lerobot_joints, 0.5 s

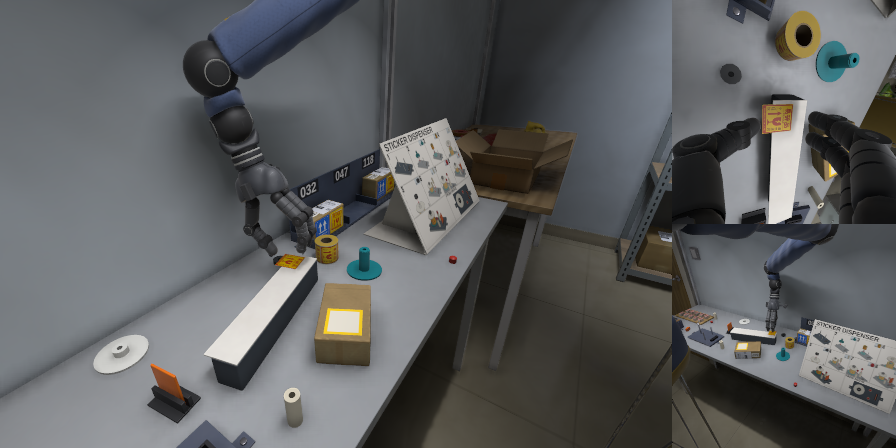R joints 86 26 -119 72 -73 21 -42, 781 -231 103, -34 2 -94, -94 4 35, 61, tips 0 -43 177, 15 41 178, -15 41 178. Torso joints 911. Base. Camera 487 318 458, 28 -85 -45, -95 -30 -3
{"j1.pos": 85.6, "j2.pos": 25.7, "j3.pos": -118.7, "j4.pos": 71.7, "j5.pos": -72.6, "j6.pos": 20.7, "j7.pos": -42.1, "grip.pos": 40, "thumb_x.pos": 0.0, "thumb_y.pos": -42.7, "thumb_z.pos": 176.7, "index_x.pos": 15.2, "index_y.pos": 41.2, "index_z.pos": 178.1, "middle_x.pos": -15.2, "middle_y.pos": 41.1, "middle_z.pos": 177.9, "t1.pos": 910.8, "forward.pos": 0.0, "left.pos": 0.0, "turn_left.pos": 0.0}

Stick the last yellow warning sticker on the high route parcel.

{"j1.pos": 83.5, "j2.pos": 26.1, "j3.pos": -118.6, "j4.pos": 72.2, "j5.pos": -71.1, "j6.pos": 18.9, "j7.pos": -41.4, "grip.pos": 40, "thumb_x.pos": 0.0, "thumb_y.pos": -42.5, "thumb_z.pos": 176.7, "index_x.pos": 15.2, "index_y.pos": 40.7, "index_z.pos": 177.4, "middle_x.pos": -15.2, "middle_y.pos": 41.9, "middle_z.pos": 178.0, "t1.pos": 910.8, "forward.pos": 0.0, "left.pos": 0.0, "turn_left.pos": 0.0}
